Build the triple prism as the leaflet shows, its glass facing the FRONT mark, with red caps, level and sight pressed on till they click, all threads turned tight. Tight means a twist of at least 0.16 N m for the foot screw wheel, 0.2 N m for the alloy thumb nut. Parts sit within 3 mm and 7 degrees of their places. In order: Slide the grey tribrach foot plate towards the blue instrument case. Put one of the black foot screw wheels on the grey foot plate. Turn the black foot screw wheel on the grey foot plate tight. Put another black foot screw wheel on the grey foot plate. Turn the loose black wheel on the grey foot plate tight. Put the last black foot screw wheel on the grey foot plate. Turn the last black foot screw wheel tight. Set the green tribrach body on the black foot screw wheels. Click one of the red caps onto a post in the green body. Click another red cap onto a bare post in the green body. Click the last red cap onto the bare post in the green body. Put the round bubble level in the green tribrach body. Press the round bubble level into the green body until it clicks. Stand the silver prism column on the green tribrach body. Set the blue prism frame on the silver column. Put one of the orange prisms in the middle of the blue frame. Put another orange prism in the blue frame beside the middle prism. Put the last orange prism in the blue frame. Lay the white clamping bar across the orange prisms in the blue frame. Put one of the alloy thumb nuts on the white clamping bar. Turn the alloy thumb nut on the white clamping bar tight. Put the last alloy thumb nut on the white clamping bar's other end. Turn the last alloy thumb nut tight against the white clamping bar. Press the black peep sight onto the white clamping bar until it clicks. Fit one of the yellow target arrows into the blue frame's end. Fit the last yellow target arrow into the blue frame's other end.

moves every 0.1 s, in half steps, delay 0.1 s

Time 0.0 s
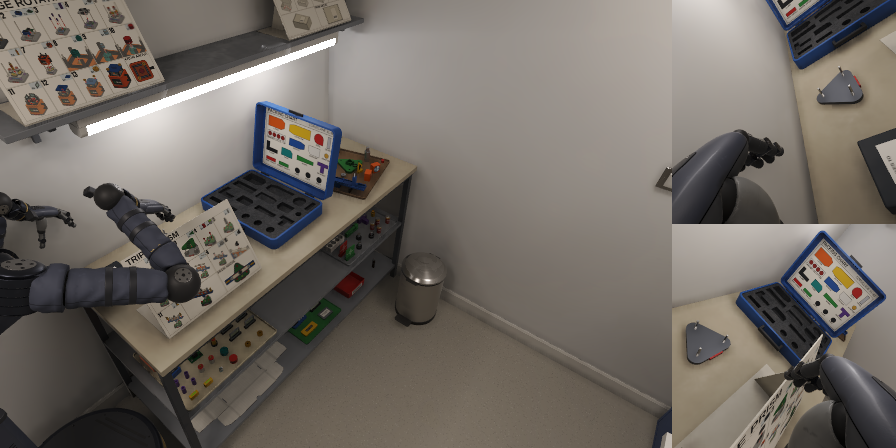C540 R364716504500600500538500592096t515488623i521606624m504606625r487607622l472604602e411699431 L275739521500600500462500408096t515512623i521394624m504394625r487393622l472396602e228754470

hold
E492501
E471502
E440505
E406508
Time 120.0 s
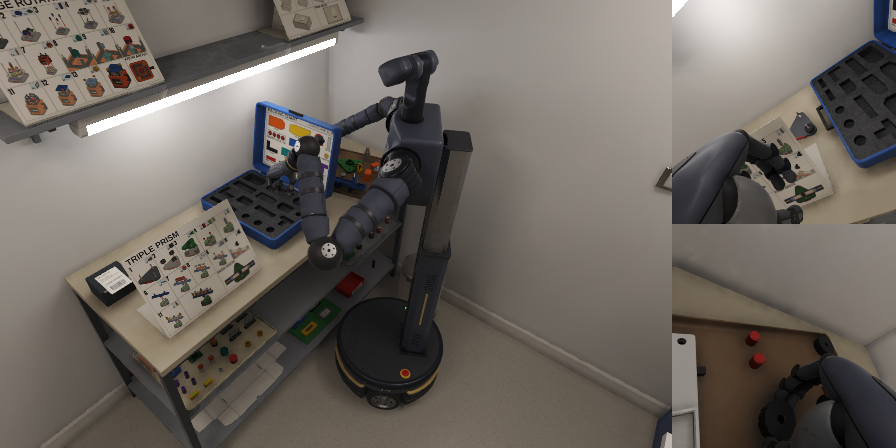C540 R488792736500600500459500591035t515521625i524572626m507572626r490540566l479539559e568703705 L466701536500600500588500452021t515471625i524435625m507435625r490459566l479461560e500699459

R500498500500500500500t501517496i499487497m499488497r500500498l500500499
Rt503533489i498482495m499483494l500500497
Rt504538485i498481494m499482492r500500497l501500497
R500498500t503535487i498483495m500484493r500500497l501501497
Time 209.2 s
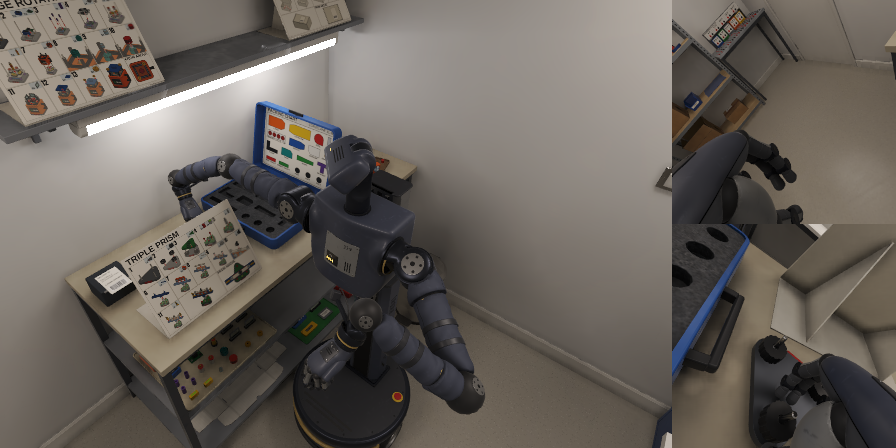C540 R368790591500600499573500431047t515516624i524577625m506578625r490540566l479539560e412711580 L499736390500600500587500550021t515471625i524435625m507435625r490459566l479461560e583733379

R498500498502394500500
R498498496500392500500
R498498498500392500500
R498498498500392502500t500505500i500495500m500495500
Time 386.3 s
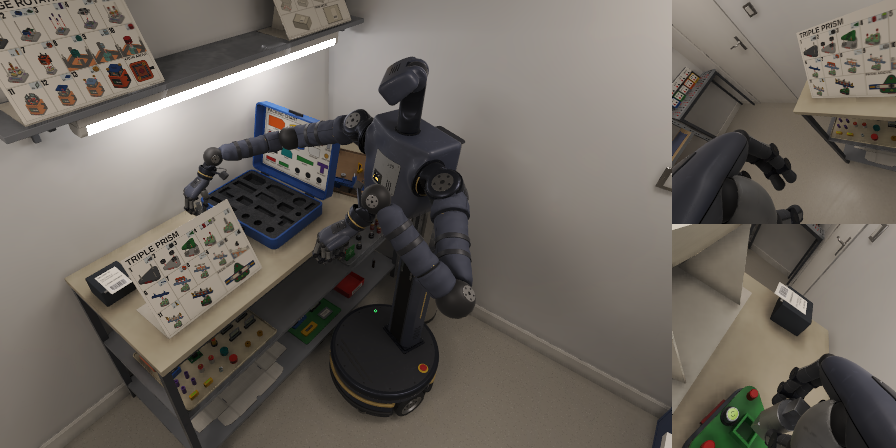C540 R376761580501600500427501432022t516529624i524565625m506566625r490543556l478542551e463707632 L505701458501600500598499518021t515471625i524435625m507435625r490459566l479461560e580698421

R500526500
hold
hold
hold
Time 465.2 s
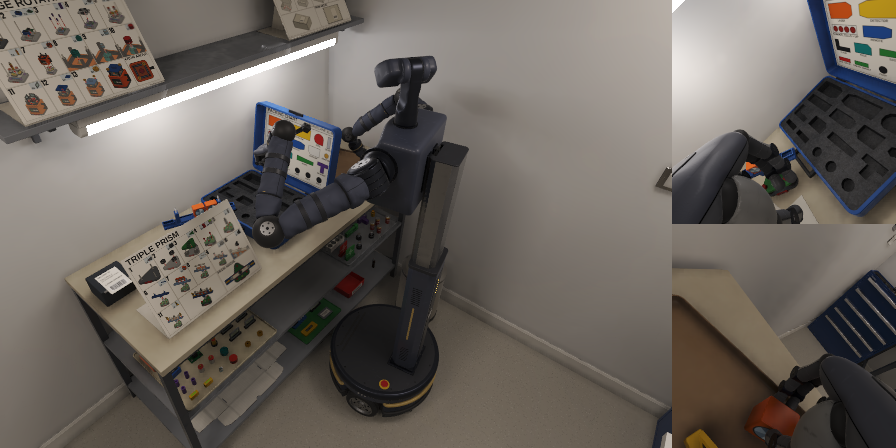C540 R551785699500600501597500475024t515529623i524567625m506568624r490540562l479539556e585687696 L453701565500600500566499425021t515471625i524435625m507435625r490459566l479461560e460699481

R494458498498470501500t504537483i497479493l500501498
R484448499497452503500t504535484i497480493m500482492r500500497l500500498
R468438501496440505500t504533486i497482494m500484494l500500498
R455430503497434510500t504530488i498484495m500486495r500501497l500501498
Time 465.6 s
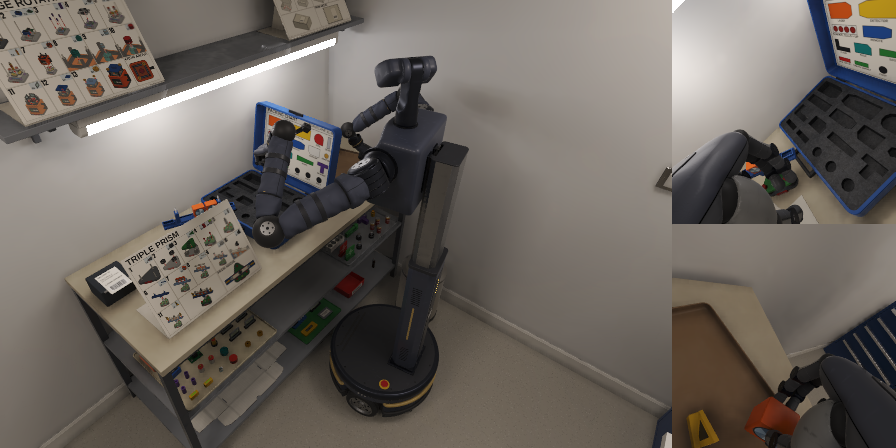C540 R547774699498600498600502507024t515528624i523567625m506567624r491540559l479540553e588683697 L453701565500600500566499425021t515471625i524435625m507435625r490459566l479461560e460699481

R440420505497428516500t503528489i498485495l500501498e512466501
R428412504499426518500t503527490m500487495e512462501
R423406506501426517500t503526491i499486496r499501499l500501499e513466500
R424404509503430518500t503525491m500488495e509472498
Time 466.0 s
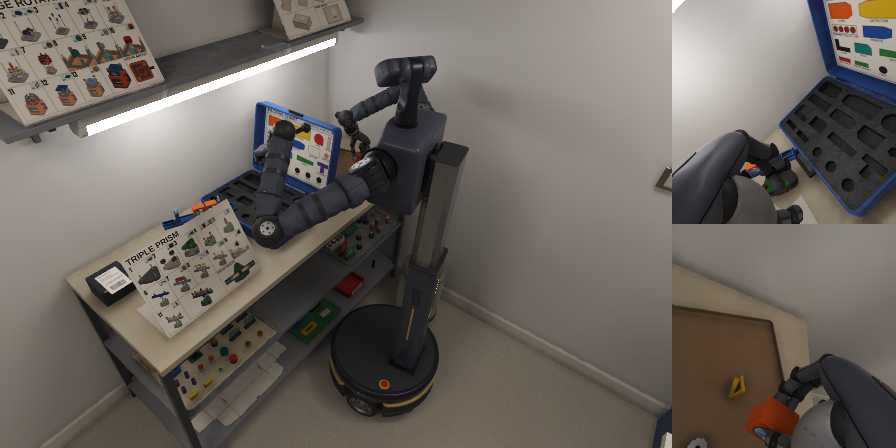C540 R532756700488599493581514557024t515528624i523567625m506567625r490541557l479541551e590676697 L453701565500600500566499425021t515471625i524435625m507435625r490459566l479461560e460699481

R433410507504440514500i499487496r499501499e509474498
R444418504505450512500t502524492m499488496r500501499e507476498
R451422504505456510500t502525491r500502499
R456420501506460508500t503526491m499488495
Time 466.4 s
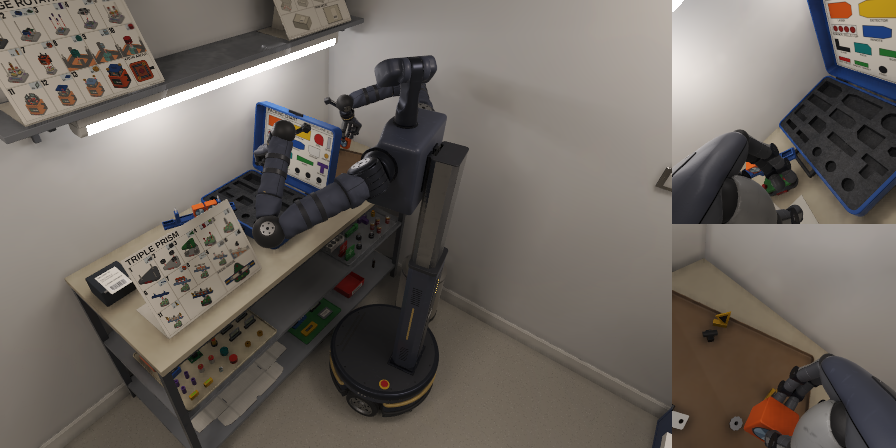C540 R519737701482598490550517585024t515528624i524567625m506567625r490542556l478542551e592670697 L453701565500600500566499425021t515471625i524435625m507435625r490459566l479461560e460699481

R461416499504462507500
R462412495504462507500
R463402491504462507500
R463392485505460510500
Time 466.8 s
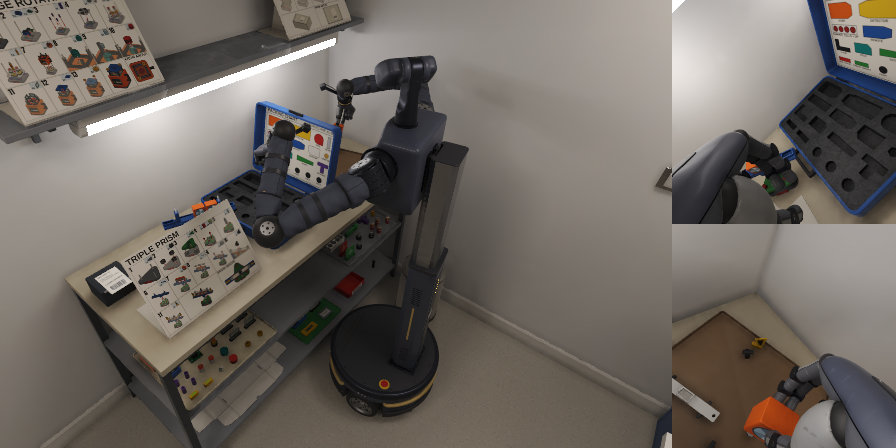C540 R511718701480597488523516596024t515528624i524567625m506567625r490543556l478542551e594666696 L453701565500600500566499425021t515471625i524435625m507435625r490459566l479461560e460699481

R464382481505460512500e506470495
R467378478507460512500t503527490i498486496m499487495e504468495
R472378475508462515500e502472494
R478386475508466515500e504476495
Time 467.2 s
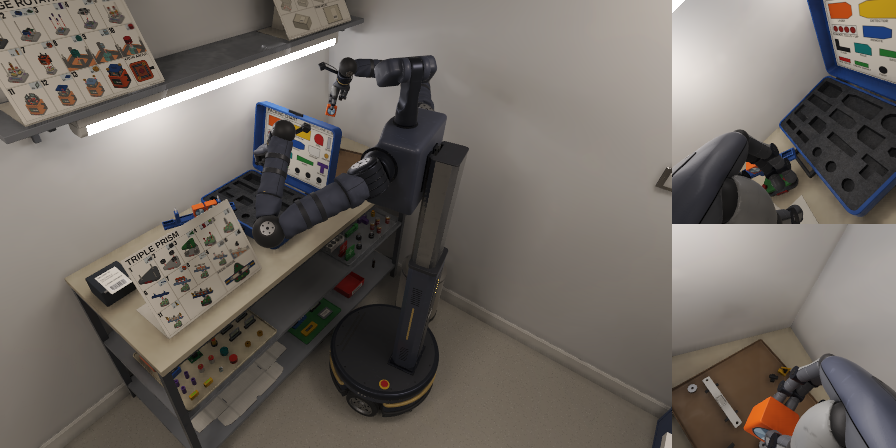C540 R503693696475596487493512599024t515528624i524567625m506567625r490543556l478542551e594660695 L453701565500600500566499425021t515471625i524435625m507435625r490459566l479461560e460699481

R489410482507476511500e504478495
R497440489504484507500
R500470494
hold
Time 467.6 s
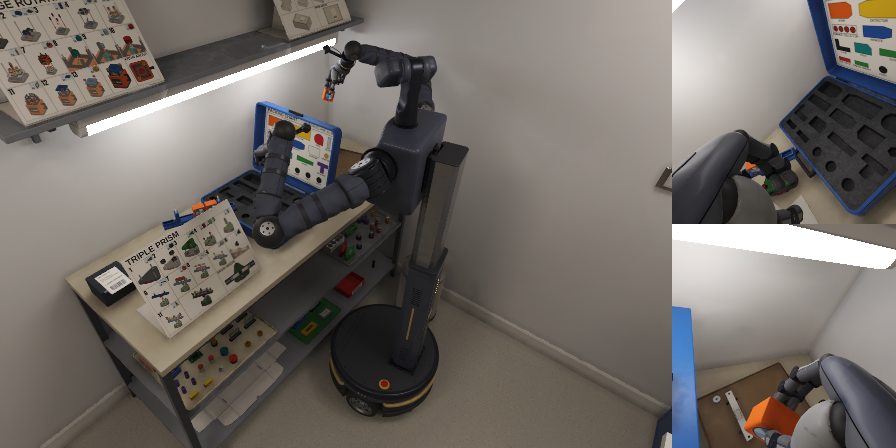C540 R502679693472595487479508598024t515528624i524567625m506567625r490543556l478542551e595657695 L453701565500600500566499425021t515471625i524435625m507435625r490459566l479461560e460699481

R500498500500498500500
R500500500
hold
hold
B500500504
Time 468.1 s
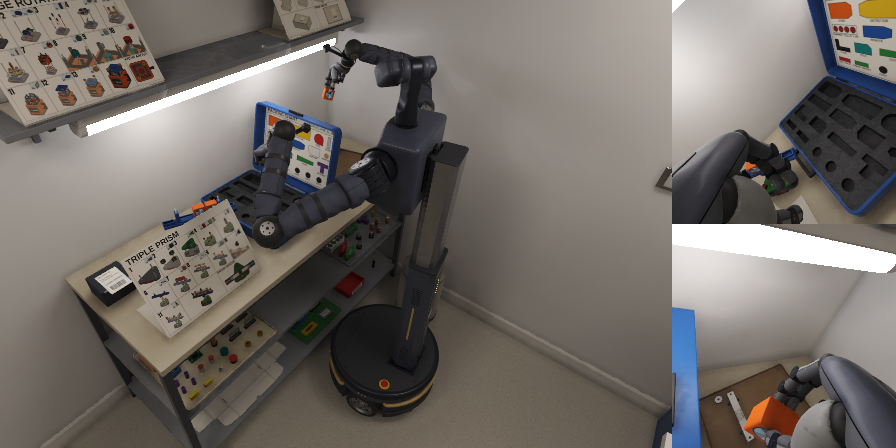C540 R502679693472595486478508597024t515528624i524567625m506567625r490543556l478542551e595657695 L453701565500600500566499425021t515471625i524435625m507435625r490459566l479461560e460699481

B500500512
B500500522
R497498497 B500500531
L499500496 B500500539
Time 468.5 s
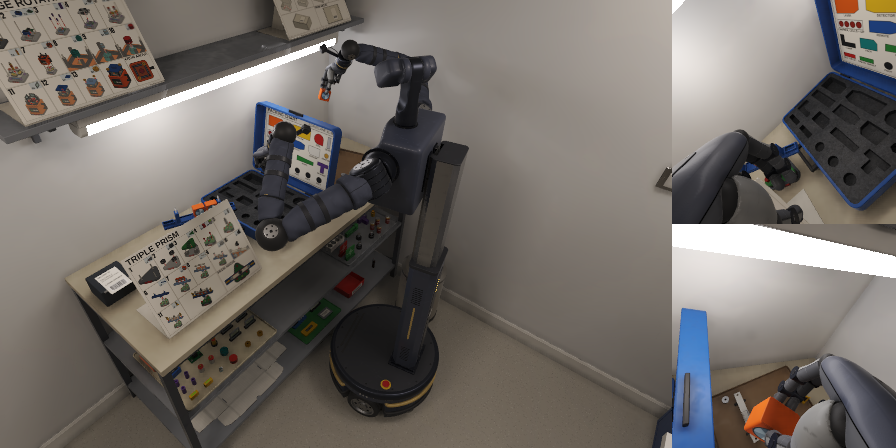C540 R494679689473595485473508596024t515528624i524567625m506567625r490543556l478542551e587657696 L453701558500600499570499429021t515471625i524435625m507435625r490459566l479461560e464699475

L499500496 B500500547
R499500497 B500500554
L501500498 B500500560
B500500566
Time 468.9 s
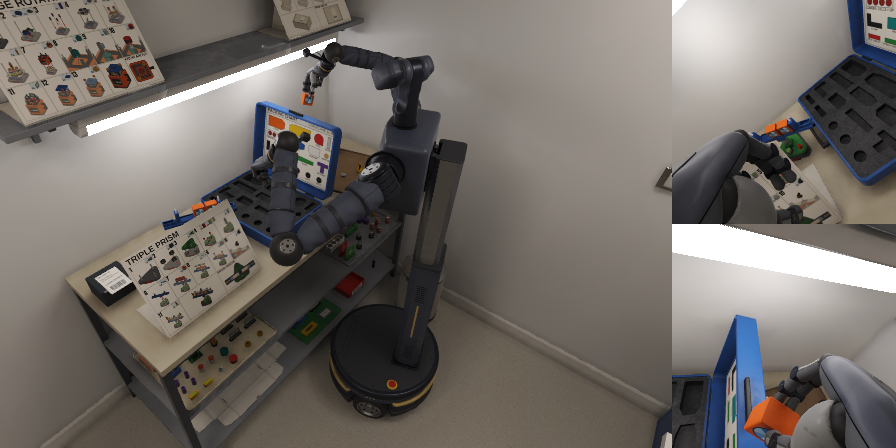C540 R474679675475595480458508591024t515528624i524567625m506567625r490543556l478542551e565657696 L454701539500600500581499441021t515471625i524435625m507435625r490459566l479461560e479699459

R499498497 B500500571
L500500496 B500500576
B500500579
B500500582
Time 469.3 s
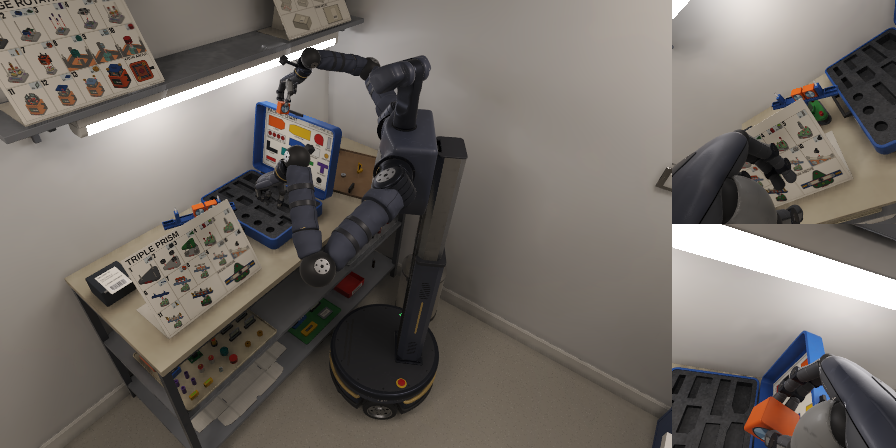C540 R450679649480595476439508579024t515528624i524567625m506567625r490543556l478542551e534657691 L461701513501600500592499460021t515471625i524435625m507435625r490459566l479461560e503699440

R501498499501500501500 B500500583
B500500584
B500500583
B500500582
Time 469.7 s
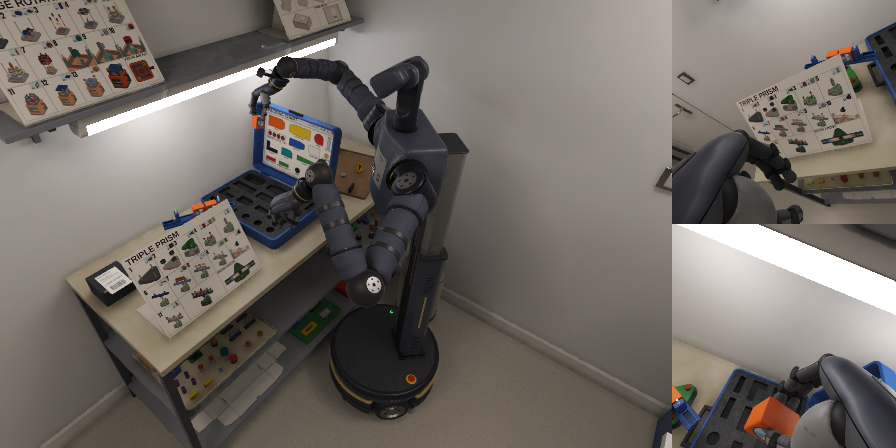C540 R431679616486595472422507562024t515528624i524567625m506567625r490543556l478542551e503657677 L476701486501600500599499484021t515471625i524435625m507435625r490459566l479461560e534699426

B500500580
B500500577
B500500572
B500500567
